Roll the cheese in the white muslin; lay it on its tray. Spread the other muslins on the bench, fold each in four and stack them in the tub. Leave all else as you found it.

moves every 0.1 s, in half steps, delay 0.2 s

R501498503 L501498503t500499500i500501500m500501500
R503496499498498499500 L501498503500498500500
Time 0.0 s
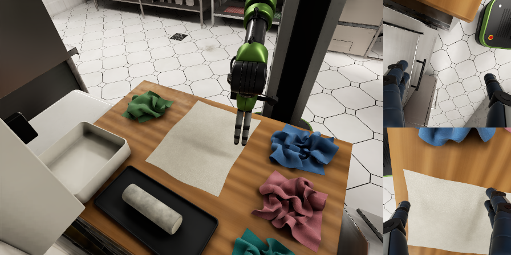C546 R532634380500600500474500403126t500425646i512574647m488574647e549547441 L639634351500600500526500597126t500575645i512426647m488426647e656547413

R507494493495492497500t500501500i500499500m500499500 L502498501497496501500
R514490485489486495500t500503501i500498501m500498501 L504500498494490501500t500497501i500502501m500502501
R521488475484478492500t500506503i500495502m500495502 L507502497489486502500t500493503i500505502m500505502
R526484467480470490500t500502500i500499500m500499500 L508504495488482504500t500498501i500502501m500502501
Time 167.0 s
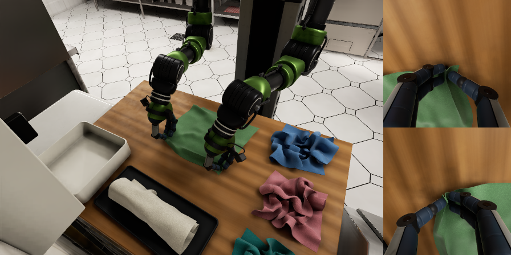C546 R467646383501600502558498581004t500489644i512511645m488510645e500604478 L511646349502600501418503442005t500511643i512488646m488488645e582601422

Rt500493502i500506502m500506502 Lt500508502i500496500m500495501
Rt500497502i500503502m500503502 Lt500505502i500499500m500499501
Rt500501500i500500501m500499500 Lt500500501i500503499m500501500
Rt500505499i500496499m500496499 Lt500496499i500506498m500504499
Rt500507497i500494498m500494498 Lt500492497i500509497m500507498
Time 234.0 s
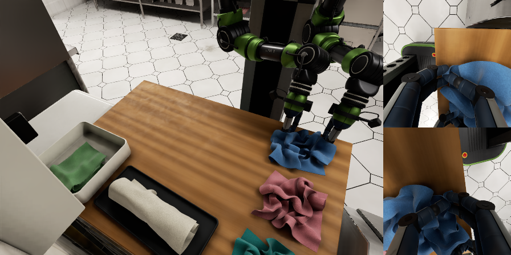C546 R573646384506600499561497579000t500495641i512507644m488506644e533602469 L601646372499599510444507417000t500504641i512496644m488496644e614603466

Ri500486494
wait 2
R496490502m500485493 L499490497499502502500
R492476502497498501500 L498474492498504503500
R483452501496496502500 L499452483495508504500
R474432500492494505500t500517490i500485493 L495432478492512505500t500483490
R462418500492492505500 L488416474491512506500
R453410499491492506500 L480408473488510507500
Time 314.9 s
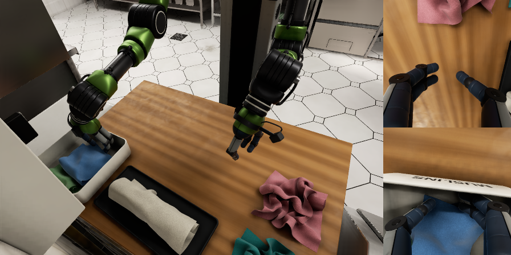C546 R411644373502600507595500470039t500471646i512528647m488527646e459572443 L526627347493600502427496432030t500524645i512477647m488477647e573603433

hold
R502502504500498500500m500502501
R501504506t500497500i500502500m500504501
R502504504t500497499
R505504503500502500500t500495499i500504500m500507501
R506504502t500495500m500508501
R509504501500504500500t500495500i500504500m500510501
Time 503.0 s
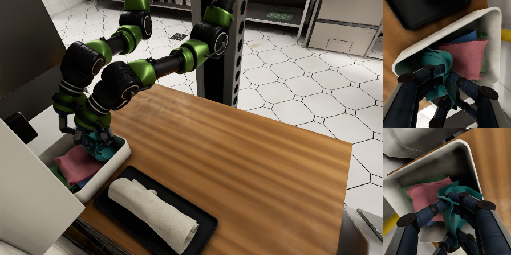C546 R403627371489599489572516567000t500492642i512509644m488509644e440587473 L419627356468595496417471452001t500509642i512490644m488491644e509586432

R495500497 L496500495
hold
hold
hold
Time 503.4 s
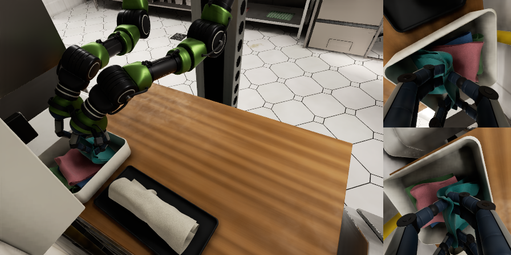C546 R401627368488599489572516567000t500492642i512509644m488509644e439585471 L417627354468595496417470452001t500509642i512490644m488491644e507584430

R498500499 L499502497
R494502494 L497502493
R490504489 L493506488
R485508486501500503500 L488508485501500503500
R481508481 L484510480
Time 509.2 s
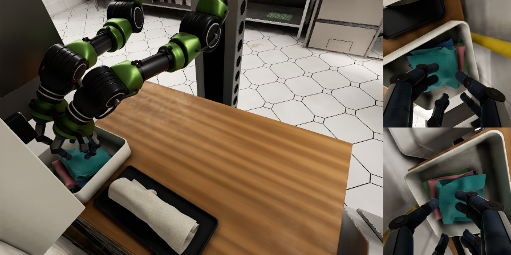C546 R396621359485598491572518567027t500477645i512521647m488521646e437574461 L412621345466594497418469451028t500523645i512478647m488478646e502574422

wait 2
R508496505t500499500i500501500m500501500 L509496504t500501500i500499500m500499500
R519494507498498499500t500497500i500503500m500504500 L520492506498500499500t500503500i500497500m500497500
R533490512i500503500 L534488510498500496500t500503500
R544488516497496498500t500496500i500504500m500504500 L546484513496500495500t500504500i500496500m500496500
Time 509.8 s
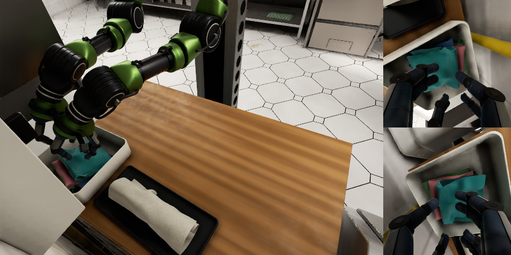C546 R396621359485598491572518567027t500477645i512522647m488521646e436574461 L412621346466594498418469451028t500523645i512478647m488478646e502575422

R553484522497498498500t500496500i500504500m500504500 L556482517497500493500t500504500
R555484528495498497500t500496500i500504500m500504500 L563480521497500493500t500504500i500496500m500496500
R554484535t500496500i500504500m500504500 L565480525497502493500t500504500i500496500m500496500
R550484541498500496500t500496500i500504500m500504500 L566482530497502493500t500503500i500496500m500496500
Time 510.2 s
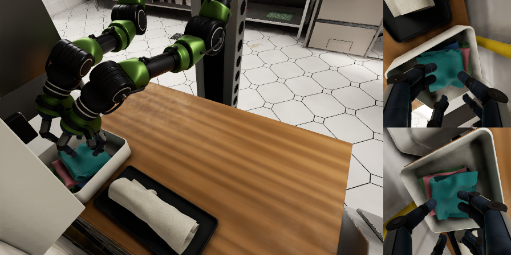C546 R401619361486598489571518568036t500473645i512526647m488526646e439578464 L418619347468594496418470452037t500527646i512474647m488474647e506579425

R549484546498500496500t500496500i500505500m500504500 L567484533497504493500t500504500i500496500m500496500
R547486549499502494500t500496500m500504500 L566484538497506493500t500504500i500496500m500496500
R548488552t500495500i500505500m500505500 L567484540497510493500t500505500i500495500m500495500
R546488554502504494500 L566486542497512493500
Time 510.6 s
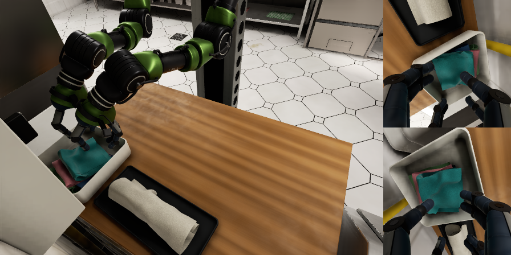C546 R409617367487598487571518568046t500468645i512531647m488531647e443584470 L429617351471595495416472453045t500532646i512469647m488469647e512586430

R545486555502504494500t500495500i500505500m500505500 L565486544497512493500t500505500i500495500m500495500
R544486557502504494500i500504500 L563486545497514493500
R542488558502504494500t500495500i500505500m500505500 L562486547497514493500t500505500i500495500m500495500
R539486558500504496500i500504500m500504500 L561486546497514493500
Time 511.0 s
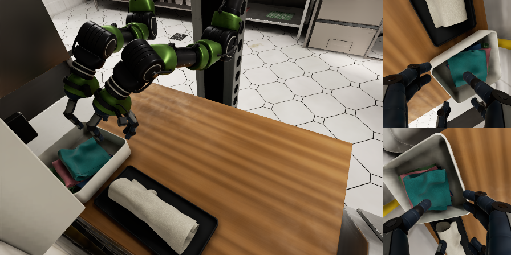C546 R417615375490599487573516567056t500463645i512536647m488536647e446589476 L439614357473596494413474458055t500537646i512464647m488464647e518592435

R537486557500506496500t500495500i500505500m500506500 L561486546497514493500t500505500i500494500m500494500
R534486558500506496500i500504500m500504500 L557484544497514493500i500496500m500496500
R533486557502506494500t500495500i500506500m500505500 L557486544498514492500t500505500i500494500m500494500
R530486557i500504500 L555486545498514492500t500504500i500496500m500496500
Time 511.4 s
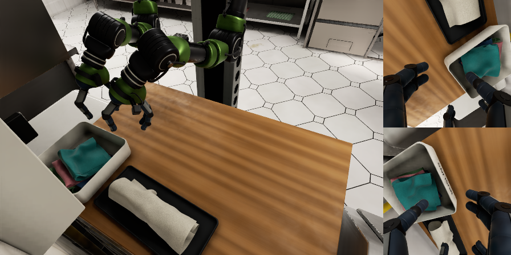C546 R423613384492599487575514565066t500458645i512541647m488541647e448593482 L448612364476597494409476465065t500542646i512459647m488459647e523596440

R527484558503504495500t500495500i500505500m500505500 L555486545500512493500t500506500i500495500m500495500
R524484558503506495500 L553484543500512493500t500504500
R523484557t500495500i500506500m500506500 L553484543500512493500t500505500i500495500m500495500
R523484557500506496500i500504500m500504500 L551484542498514492500t500504500i500496500m500496500
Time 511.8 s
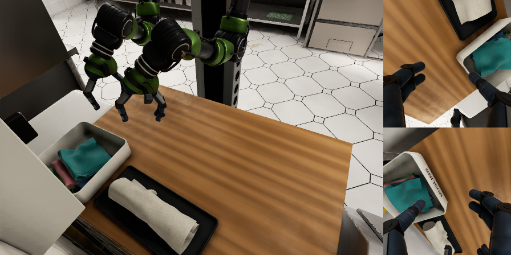C546 R428611392495599488577512563076t500453646i512546647m488546647e450597488 L457610371479598495406479472077t500547646i512454647m488454647e527599444

R520482558500506496500t500494500i500506500m500506500 L550484544500514493500t500505500i500494500m500494500
R519482560502508494500t500496500i500504500m500504500 L550484544500514493500t500504500
R517482559503508495500t500495500i500505500m500505500 L550484544500514493500t500505500i500495500m500495500
R517484559503508495500t500496500i500504500m500504500 L548486543500514493500t500504500i500496500m500496500
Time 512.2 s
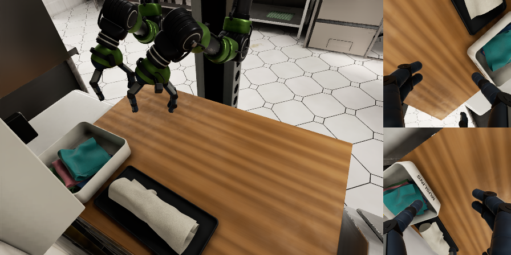C546 R431609401497599488579510560087t500447646i512552647m488552647e451599493 L465608378483598495404482479087t500553646i512448647m488448647e531601447

R514482559503506495500t500495500i500505500m500505500 L547486545500514493500t500505500i500495500m500495500
R512482560503506495500t500496500i500504500m500504500 L547484542500514493500t500504500i500495500m500495500
R511482557502506497500t500495500i500505500m500505500 L544484543500514493500t500505500i500495500m500495500
R509484553502506497500t500496500i500504500m500505500 L539486539500512493500t500504500i500496500m500496500
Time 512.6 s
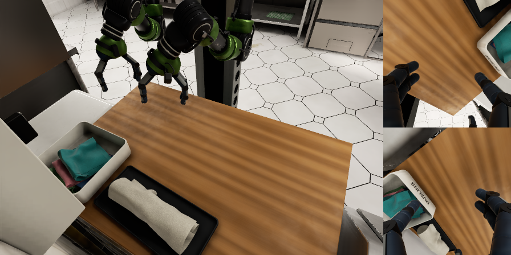C546 R434606410499599490582507557098t500442646i512557647m488557647e451601497 L473606384486599496402485486098t500558646i512443647m488443647e533602451

R507486545502506497500t500497500m500503500 L533488533502510494500
R506490535 L526492526502508494500
R505494522 L516494515
R502496511
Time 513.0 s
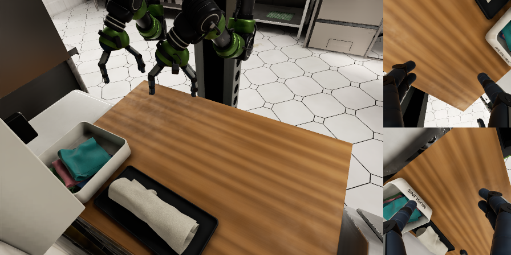C546 R435604418501600491584505555108t500437646i512562647m488562647e452602501 L479604390489599497401489493109t500563646i512438647m488438647e536603453

hold
L501498503
hold
hold
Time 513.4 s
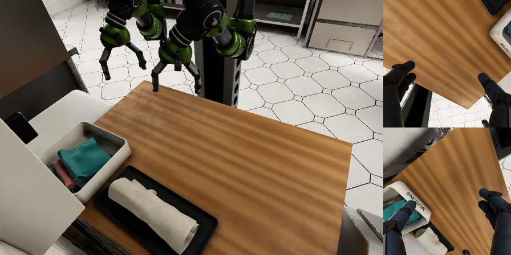C546 R435603421501600491584504554109t500436646i512562647m488562647e452603502 L481603392491600497401490495109t500564646i512438647m488438647e536603454

hold
hold
L500498504
hold
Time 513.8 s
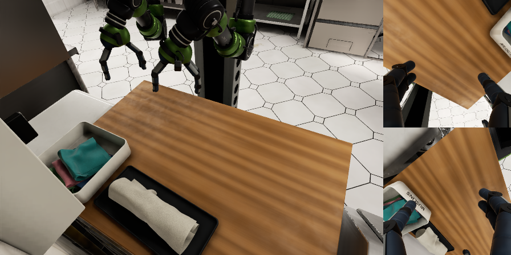C546 R435603421501600491584504554109t500436646i512562647m488562647e452603502 L481603392491600498401491495109t500564646i512438647m488438647e536603454

hold
hold
hold
hold
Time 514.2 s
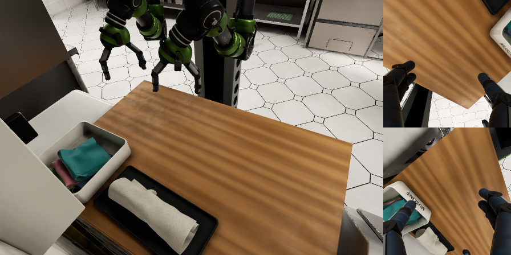C546 R435603421501600491584504554109t500436646i512562647m488562647e452603502 L481603392491600498401491495109t500564646i512438647m488438647e536603454

done
